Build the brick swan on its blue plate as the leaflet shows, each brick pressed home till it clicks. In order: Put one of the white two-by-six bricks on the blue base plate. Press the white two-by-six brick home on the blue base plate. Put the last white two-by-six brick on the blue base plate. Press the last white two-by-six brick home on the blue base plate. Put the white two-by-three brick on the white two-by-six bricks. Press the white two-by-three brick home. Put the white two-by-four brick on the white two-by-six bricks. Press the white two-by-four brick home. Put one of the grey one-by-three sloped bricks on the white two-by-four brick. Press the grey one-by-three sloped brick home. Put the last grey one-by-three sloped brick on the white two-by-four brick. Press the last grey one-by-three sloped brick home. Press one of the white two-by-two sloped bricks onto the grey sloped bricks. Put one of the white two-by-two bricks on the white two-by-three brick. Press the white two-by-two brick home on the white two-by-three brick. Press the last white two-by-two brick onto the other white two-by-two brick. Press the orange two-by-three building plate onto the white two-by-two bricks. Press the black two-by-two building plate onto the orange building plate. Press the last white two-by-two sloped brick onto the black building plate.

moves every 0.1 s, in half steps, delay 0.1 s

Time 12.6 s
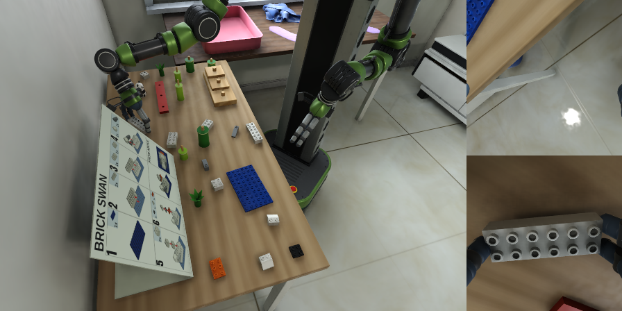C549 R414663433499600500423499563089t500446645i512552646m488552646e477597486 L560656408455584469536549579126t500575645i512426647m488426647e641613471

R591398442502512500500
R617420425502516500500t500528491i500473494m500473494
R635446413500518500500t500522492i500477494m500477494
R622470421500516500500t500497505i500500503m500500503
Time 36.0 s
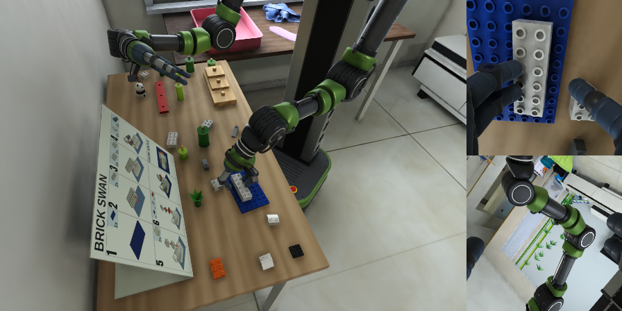C549 R463600411588529462510567574106t500438645i512561647m488561647e489606490 L506665364498600501408499461040t500530646i512473649m488473648e590612425

Li500499499m500498499
Li500498498m500498499
hold
Li500498499
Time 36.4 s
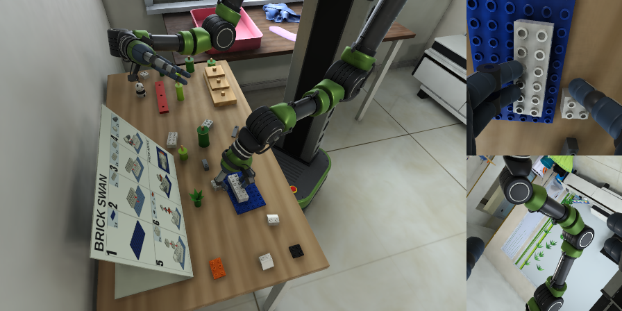C549 R463600411588529462510567574106t500438645i512561647m488561647e489606490 L504665363498600501408498461041t500530646i512473647m488472647e589612425

hold
hold
L487500494498502498500
L473500489498502496500
L473504491498502496500
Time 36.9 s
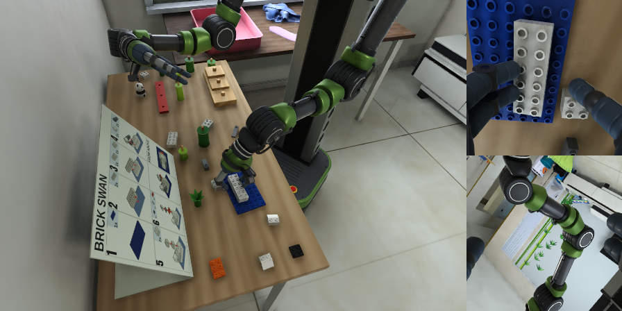C549 R464600411588529462510567574106t500438645i512561647m488561647e489606490 L503665363498600500408498462042t500530646i512471647m488471647e587611424

L484510496
L498514500500502498500
L504518502
L508524503m500501500
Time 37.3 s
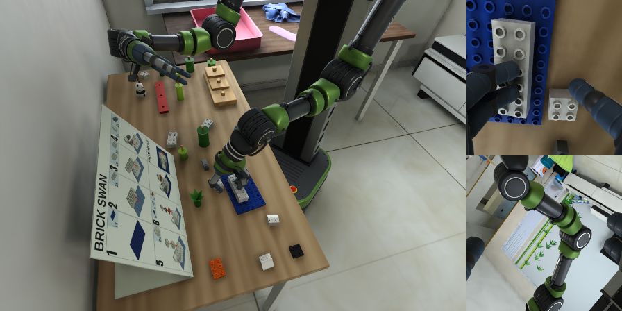C549 R464600411588529462510567574106t500438645i512561647m488561647e489606490 L500666362500600500407500463042t500530646i512471646m488471646e585609422

L507528505
L507532505
L507536505502500500500
Li500499502m500499502
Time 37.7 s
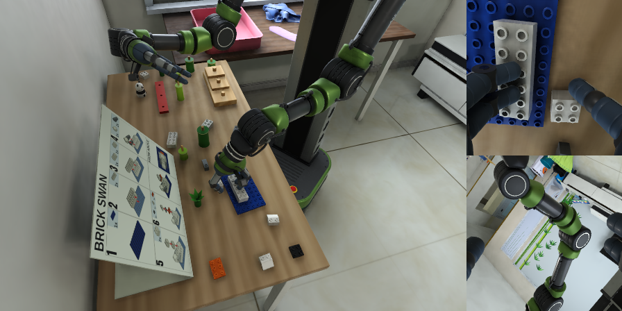C549 R464600411588529462510567574106t500438645i512561647m488561647e489606490 L501666362501600500407501463041t500530646i512472645m488472645e584609422

hold
Li500497503m500497503
L509530505500500502500i500496503
Li500495504m500495504
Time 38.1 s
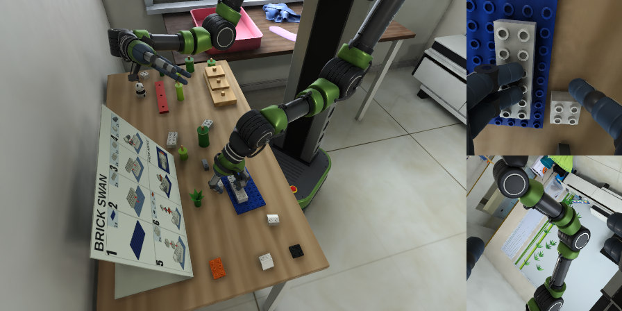C549 R464600411588529462510567574106t500438645i512561647m488561647e489606490 L500667362502600501407502463039t500530646i512474645m488474645e583608421

hold
R506504499502500502500t500498500i500503500m500503500 L507524505i500494504m500494504
R514510502502500504500 L504508502500500504500i500493503m500493503
R531524508505500511500 L502496500m500493503
R553538514508500517500 L504488500497500506500i500493502m500493502
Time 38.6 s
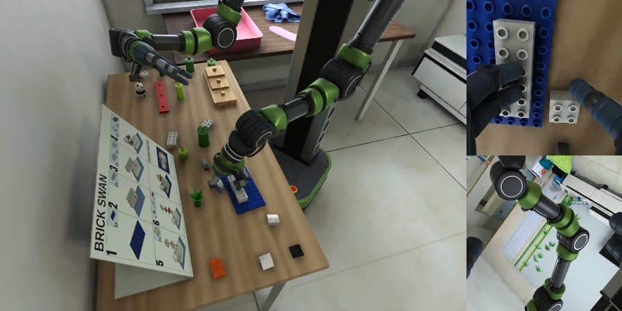C549 R465602411587531462508566574111t500436645i512563647m488563647e491607491 L500666362502600501407502463041t500530646i512472648m488472647e583609421

R578554523515500530500 L506478503i500494501
R601568530519500542500 L506468503
R615580535526500555500 L513450508498504502500i500501499m500501499
R621588536529500564500 L526436517498514502500i500504498m500503498
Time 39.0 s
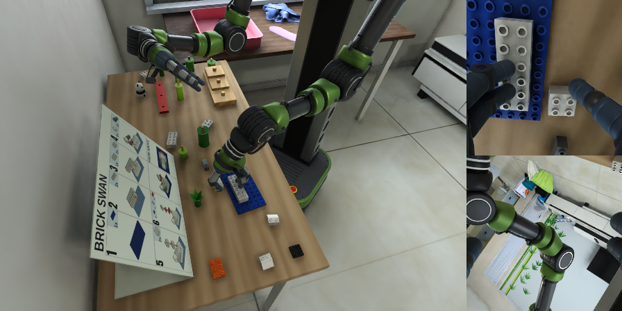C549 R480613416578553467495559581111t500436645i512564647m488563647e504614497 L500661362500600499407500463046t500530646i512467648m488467649e585610422

R623590534532500570500 L554436538496534504500m500504498
R625590534534500572500 L589450564493560507500i500503499
R623592534534500574500 L621472588489584509500
R623594536534502572500 L640490600485604510500
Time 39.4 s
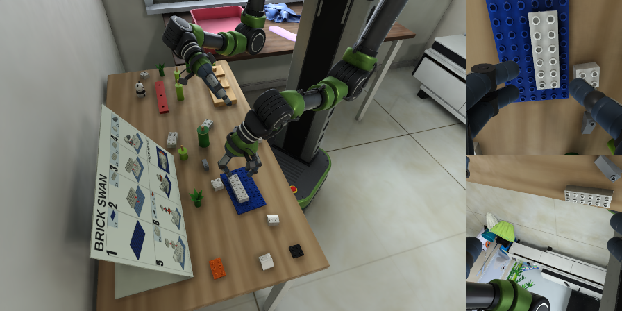C549 R500630421549585480475535590111t500436645i512564647m488563647e523618508 L513653371496600496400496491042t500530646i512471647m488471647e597615430

R617598535530502570500 L643502605481616510500
R611602533527502565500 L641512605477622507500
R593604529522500557500 L639516604475620505500
R574600522517500544500 L639518604473616503500
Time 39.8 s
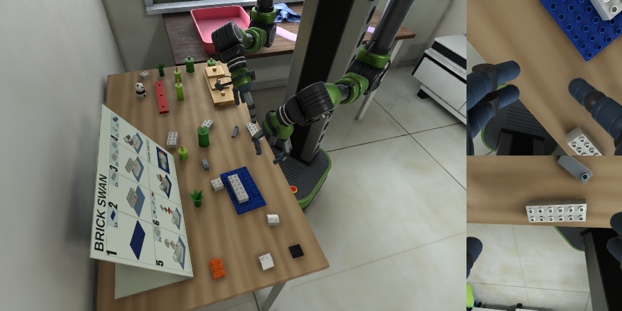C549 R518647427513599496468508594111t500436645i512564647m488563647e533618524 L537654388486598488417495556042t500530646i512471647m488471647e616619446

R548586518513500530500 L632516600476600501500
R527564509 L617514590478582500500
R511540505 L593512571484558498500
L567510550490536497500
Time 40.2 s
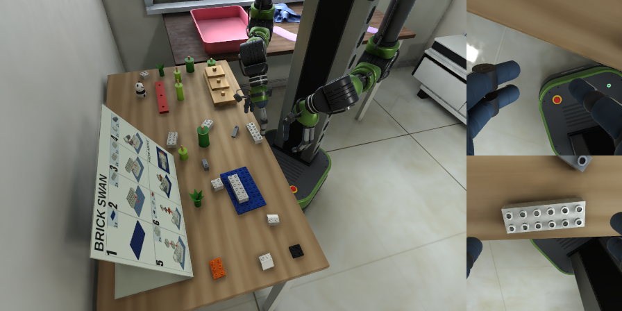C549 R524659429499600502467498594111t500436645i512564647m488563647e532618529 L556656403478596484456505590042t500530646i512471647m488471647e629617463

R500508502 L541506531494520497500
L520504516
L509502507
hold
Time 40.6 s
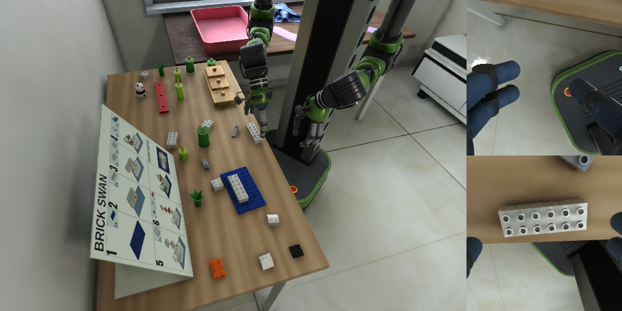C549 R524660429500600502467498594111t500436645i512564647m488563647e532618529 L561657407477596483464508593042t500530646i512471647m488471647e632616467

hold
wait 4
R500500500 L498500502
hold
hold
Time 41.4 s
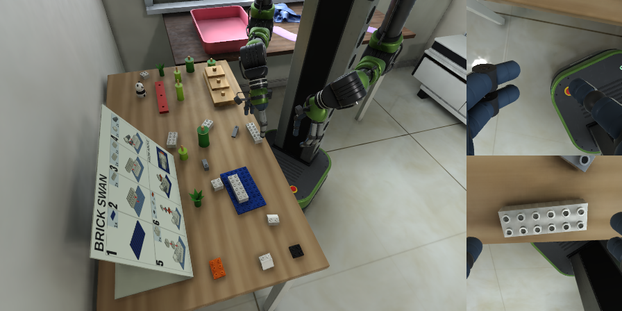C549 R524660429500600502467498594111t500436645i512564647m488563647e532618529 L561657407477596483464508593042t500530646i512471647m488471647e632616467

hold
R500520502500500502500
R500540502
R500554504
R500550502
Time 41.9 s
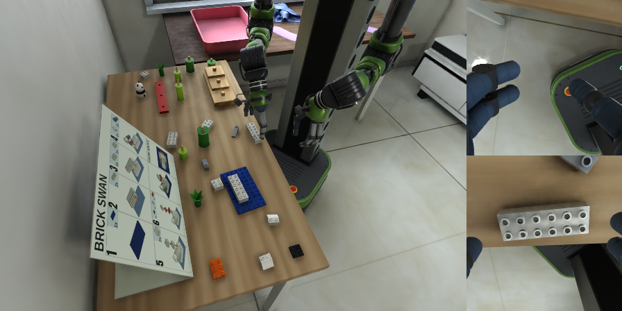C549 R524663429499600502467498594111t500436645i512564647m488563647e532618529 L561657407477596483464508593042t500530646i512471647m488471647e632616467

R500540502
R500526500
R500514502
hold
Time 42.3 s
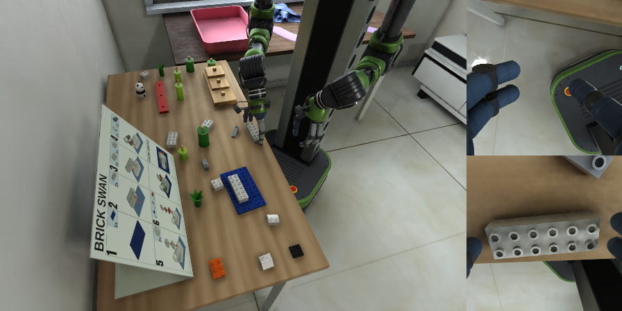C549 R524671429499600502467498594111t500436645i512564647m488563647e532618530 L561657407477596483464508593042t500530646i512471647m488471647e632616467

R502502502
R502500500
hold
hold
Rt500505500i500496500m500496500
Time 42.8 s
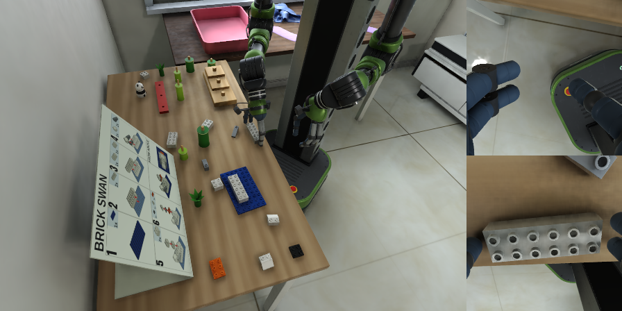C549 R524672429499600502467498594111t500436645i512564647m488563647e532618530 L561657407477596483464508593042t500530646i512471647m488471647e632616467

hold
Rt500505500m500496500
Rt500505500i500496500m500495500
Rt500505500i500496500
Rt500505500i500496500m500495500
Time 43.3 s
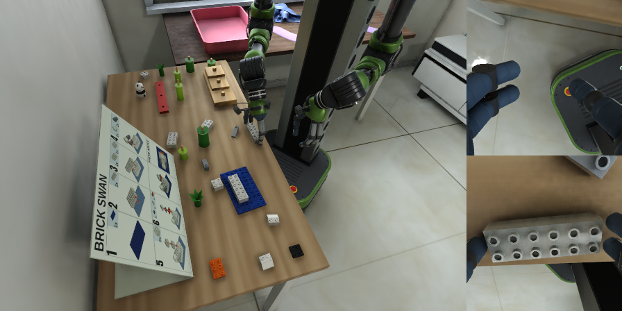C549 R524671429499600502467498594099t500442645i512559647m488558647e532618530 L561657407477596483464508593042t500530646i512471647m488471647e632616467

Rt500505500i500496500m500495500
Rt500505500i500496500m500495500
Rt500501500i500496500m500501500
Rt500507501m500495501
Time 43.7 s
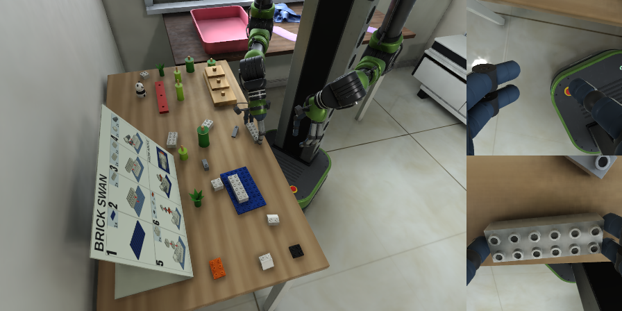C549 R524671429499600502467498594093t500446645i512555647m488555646e532618530 L561657407477596483464508593042t500530646i512471647m488471647e632616467

Rt500520500i500487501m500485501
Rt500532497i500477500m500475500
R500494502t500534496i500474500m500472499
R500482502t500534495i500472499m500471498
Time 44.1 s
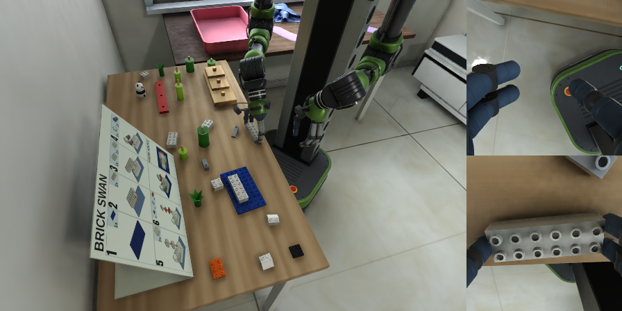C549 R524671429499600502467498594090t500449645i512555647m488555647e532618530 L561657407477596483464508593042t500530646i512471647m488471647e632616467

R498460496
R498436484m500470498
R493426453
R488428412500498500500
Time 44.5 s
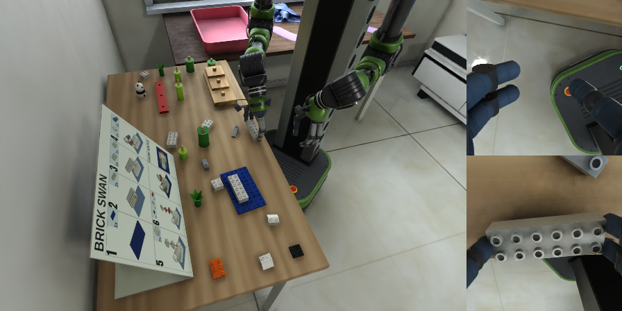C549 R523664428499600501467498594089t500449645i512555647m488555647e531618527 L561657407477596483464508593042t500530646i512471647m488471647e632616467

R484442375
R480458355500496500500
R479470347500496500500
R477478344500496500500
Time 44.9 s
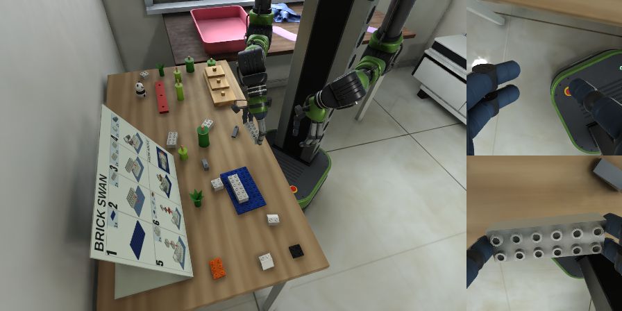C549 R521655407499600502466498594089t500449645i512555647m488555647e528618503 L561657407477596483464508593042t500530646i512471647m488471647e632616467

R477486346500496500500
R477496346
R480512361498498500500
R483532385
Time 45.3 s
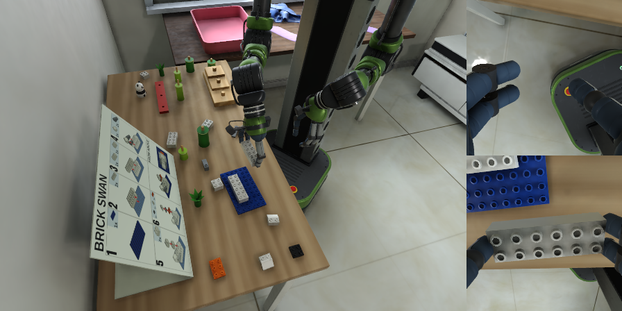C549 R517654381499600503464497593089t500449645i512555647m488555647e524611477 L561657407477596483464508593042t500530646i512471647m488471647e632616467

R489544422496498502500
R493544459
R498532486
R500518500498500500500
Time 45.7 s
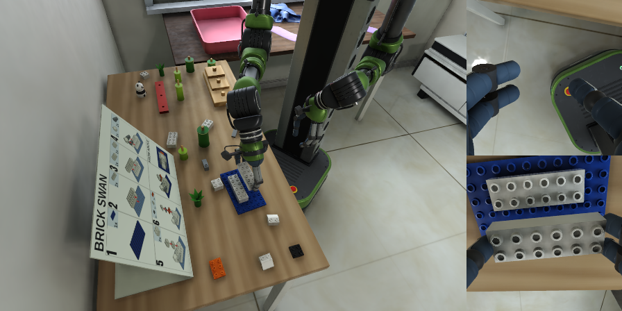C549 R515661368499600502463498593089t500449645i512555647m488555647e522606468 L561657406477596483464508593042t500530646i512471647m488471647e632616467

hold
hold
R500500502
hold
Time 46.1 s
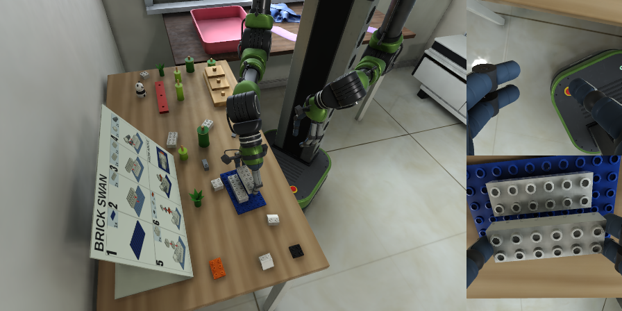C549 R515662368499600501463498593089t500449645i512555647m488555647e522606469 L561657407477596483464508593042t500530646i512471647m488471647e632616467

R500500502
R502506500
R502512500
R502520498
R500524500
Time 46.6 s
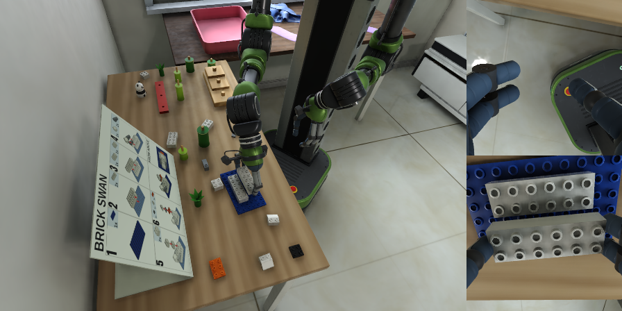C549 R515664367499600501463498593089t500449645i512555647m488555647e522606468 L561657407477596483464508593042t500530646i512471647m488471647e632616467

R500524500
R498520500
R498518502
R500514502
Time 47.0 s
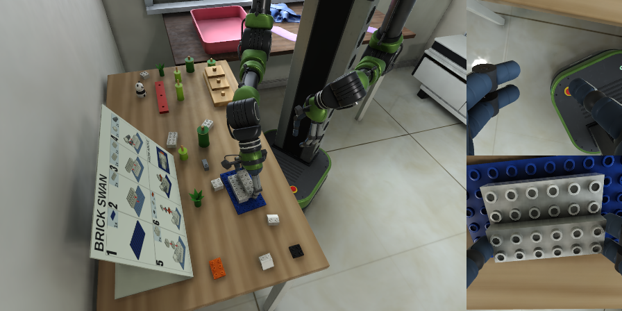C549 R515668367499600501463498593089t500449645i512555647m488555647e522606468 L561657407477596483464508593042t500530646i512471647m488471647e632616467

R500510502
hold
hold
hold
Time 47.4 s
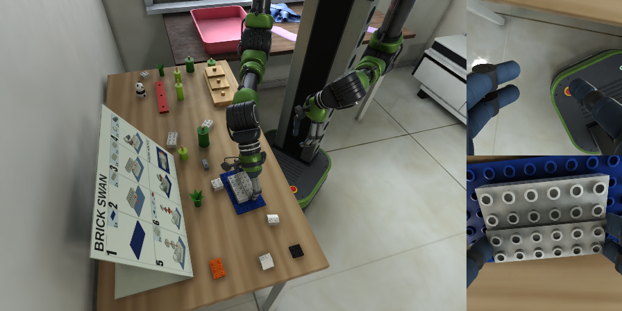C549 R515669367499600501463498593090t500449645i512555647m488555647e522606468 L561657407477596483464508593042t500530646i512471647m488471647e632616467

Rt500517500i500485501m500485501
R500500502t500499500i500500501m500500501
R500498502t500498500i500501500m500501500
R500492502t500497500i500502500m500502500
R500472502t500497500i500503500m500503500
R500456500t500490500i500508500m500508500
R508458485i500507500m500507500
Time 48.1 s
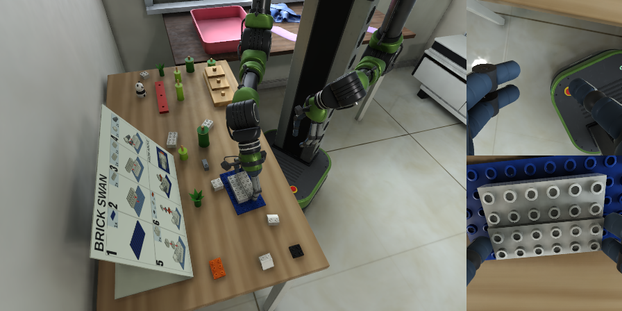C549 R515666367499600501463498593100t500443645i512560647m488560647e522606468 L561657406477596483464508593042t500530646i512471647m488471647e632616467

R514476467t500493500i500503500m500502500
R519492454498500500500t500498500i500499500
R520500448
R522500448
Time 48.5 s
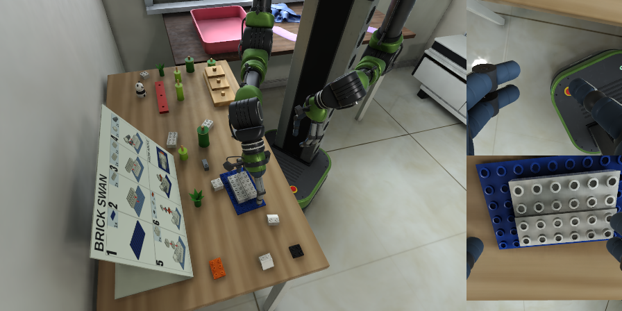C549 R517663360499600501463499593109t500437645i512563647m488562647e523602462 L561657407477596483464508593042t500530646i512471647m488471647e632616467

R520500452498500500500
R516506468
R508516485
R502520498
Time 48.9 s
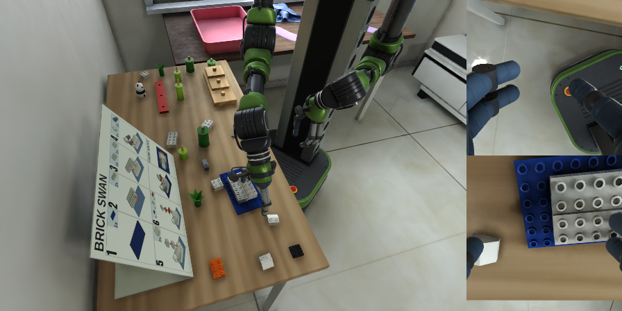C549 R520665353499600500463499593109t500437645i512563647m488562647e523597455 L561657406477596483464508593042t500530646i512471647m488471647e632616467

R500522504
R499526508500500498500i500498500
R499532512m500498500
R499536512m500497500
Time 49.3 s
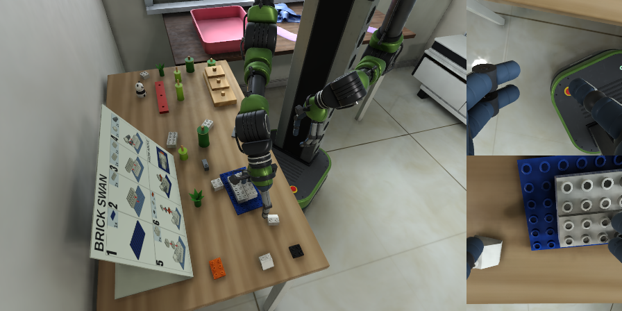C549 R520666353499600502463498593111t500437645i512565646m488564646e523595453 L562657407477596483464508593042t500530646i512471647m488471647e632616467

R498538514i500496501m500496501
Ri500495502
Ri500494502m500494502
Ri500494502m500494502
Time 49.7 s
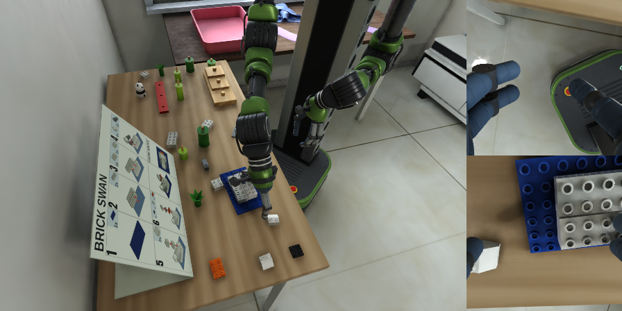C549 R520666353498600504463495593111t500437645i512565645m488565645e523594451 L562657407477596483464508593042t500530646i512471647m488471647e632616467

Ri500493503m500493503
Ri500493503
R498532514493498495500i500492503
Rm500492503
Ri500492503m500492503
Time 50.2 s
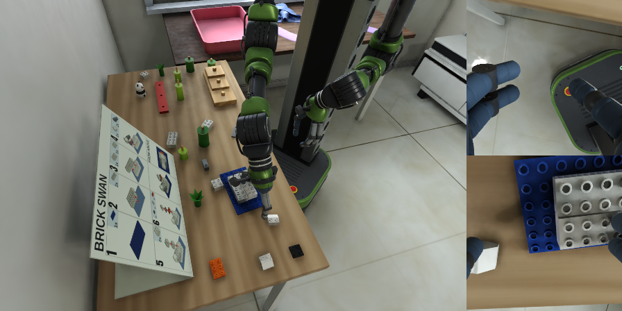C549 R520666353497600505463494593110t500437645i512564646m488564646e523593451 L562657407477596483464508593042t500530646i512471647m488471647e632616467

Ri500492503
R498534514m500492503
R498540514i500491502m500492503
R500544516
R500546516i500491502m500491503
R500548516
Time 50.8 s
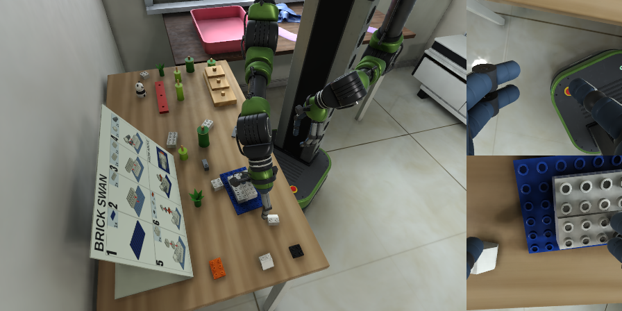C549 R520667353497600506463494593109t500437645i512563646m488563646e523593450 L562657407477596483464508593042t500530646i512471647m488471647e632616467

Ri500491502
R500548518
hold
Rm500491503
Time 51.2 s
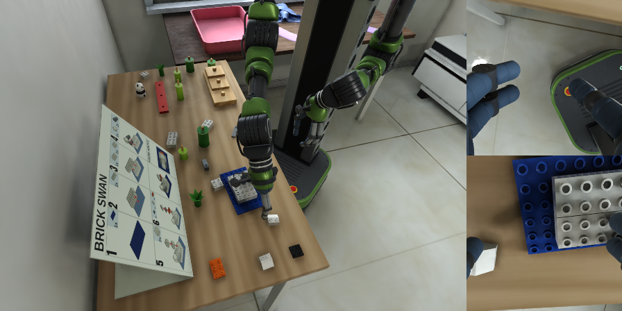C549 R520667353496600507463492593109t500437645i512562646m488562646e523592450 L562657407477596483464508593042t500530646i512471647m488471647e632616467

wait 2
R498526518479500490500t500509500i500489501m500489501
R496506522474500485500t500513500i500487500m500487500
R496496522474500485500t500513500
R498488516t500512500i500486501m500486501
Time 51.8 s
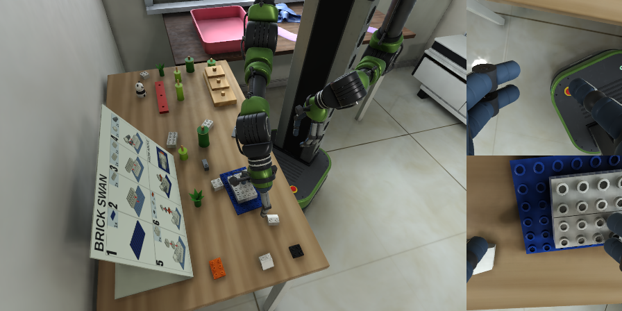C549 R520666354498600504463496593099t500443645i512559646m488559646e523595453 L562657407477596483464508593042t500530646i512471647m488471647e632616467

R501480508t500513500i500486501m500486501
R501470508490496497500t500512500i500486501m500486501
R494448519492482499500t500512500i500488500m500488500
R484436538495462506500t500510500i500488500m500488500
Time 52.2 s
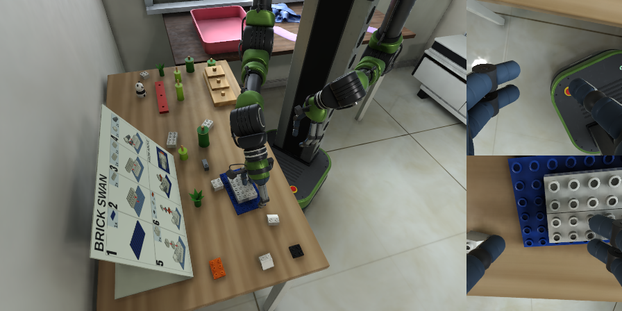C549 R519662356503600496462505592065t500460645i512543647m488542647e522602461 L561657406477596483464507593042t500530646i512471647m488471647e632616467

R469440563496432516500t500505500i500489500m500490500
R458458584497408526500t500504500i500495500m500495500
R453478591496390534500t500501500i500499500m500499500
R452490587494384538500t500508499i500496499m500496499
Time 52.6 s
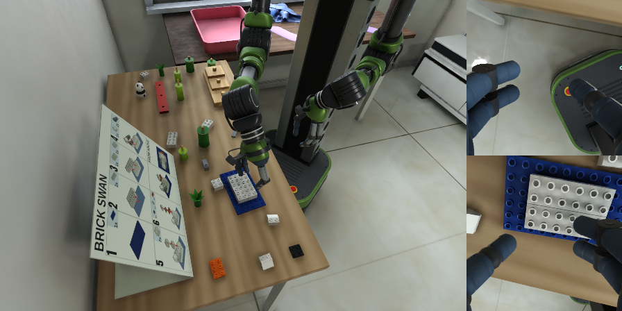C549 R514654366495600493429501570048t500467645i512532647m488532647e520606468 L561657407477596483464508593042t500530646i512471647m488471647e632616467

R455498579493382542500t500501500i500498500m500498500
R455502573493384545500t500506499i500495499m500495499
R454506569490384551500t500497500i500499500m500500501
R454508565488388555500m500501500
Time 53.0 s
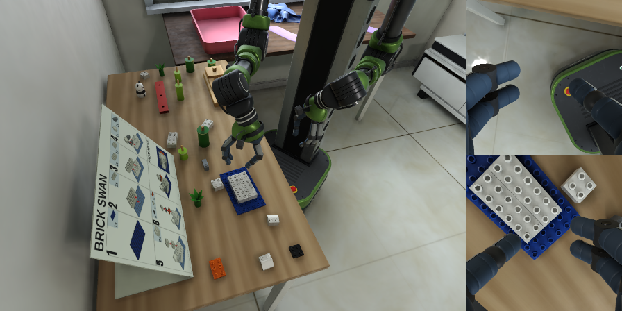C549 R506653379479595478402481511040t500472645i512529646m488529646e520610477 L561657407477596483464508593042t500530646i512471647m488471647e632616467

R453510561487390559500
R453508555487392563500
R452504551492394568500i500501500
R450498549498396570500
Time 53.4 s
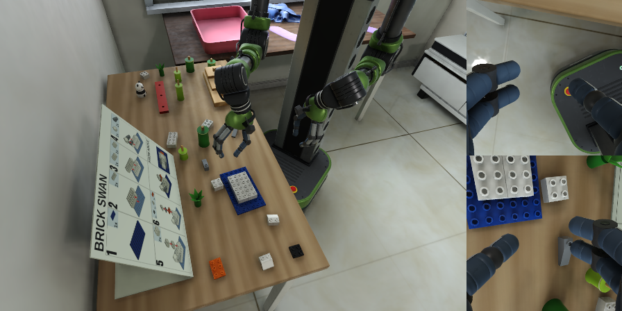C549 R497654388470583454426449456044t500469645i512529646m488530647e523615490 L561657407477596483464508593042t500530646i512471647m488471647e632616467

R448490548508398569500
R448484548518398569500
R448478550531400568500
R451472557541400563500
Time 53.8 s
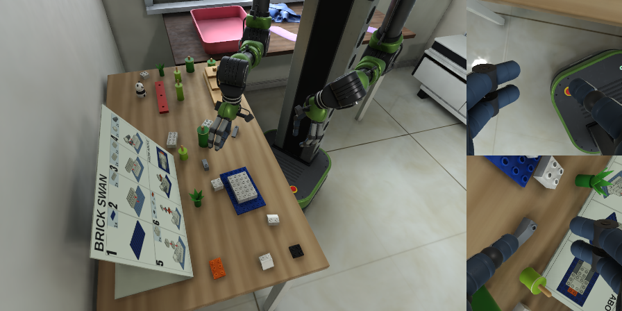C549 R488652396471574439488434426045t500469645i512530646m488531646e525617499 L561657407477596483464508593042t500530646i512471647m488471647e632616467

R454472569552402556500
R460478586561402545500
R471500611567408530500
R483520631571414514500
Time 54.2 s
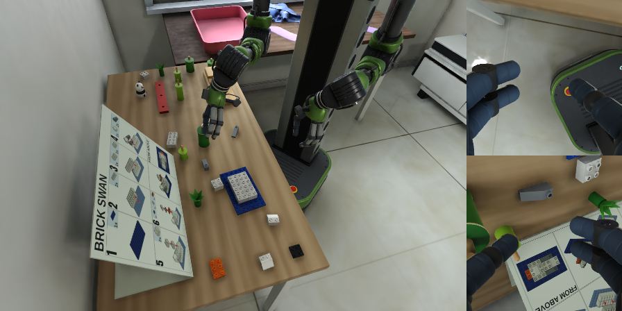C549 R481648408481583448551463422045t500469645i512530646m488531646e526618503 L561657407477596483464508593042t500530646i512471647m488471647e632616467

R492546642571424498500
R494562638568436488500
R490570620554444486500
R487570595540452488500
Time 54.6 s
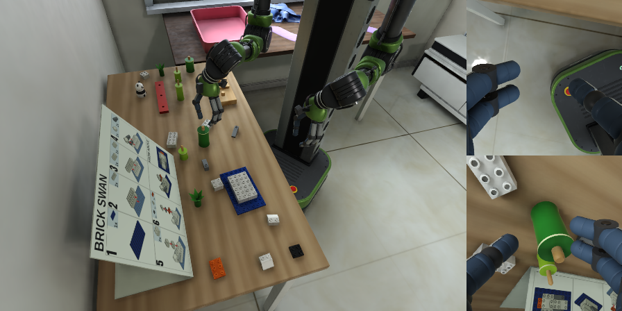C549 R479656431498598480581490442045t500469645i512530646m488531646e528619511 L561657407477596483464508593042t500530646i512471647m488471647e632616467

R489558559523466493500
R495546530510480497500
R499528508
hold
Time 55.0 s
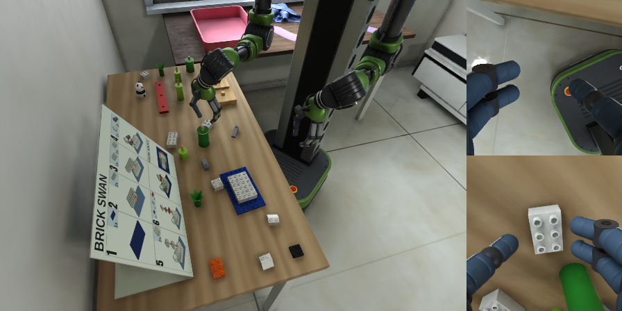C549 R477666441505600494590493458045t500469645i512530646m488531646e529619514 L561657407477596483464508593042t500530646i512471647m488471647e632616467

hold
hold
R502498502
hold
R502500496504500502500
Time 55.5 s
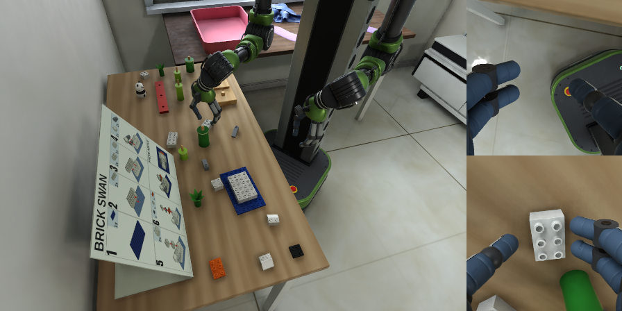C549 R478667441505600493591493458045t500469645i512530646m488531646e529619514 L561657407477596483464508593042t500530646i512471647m488471647e632616467

R504502486509500505500
R504506482513500508500
R502508486
R503510494
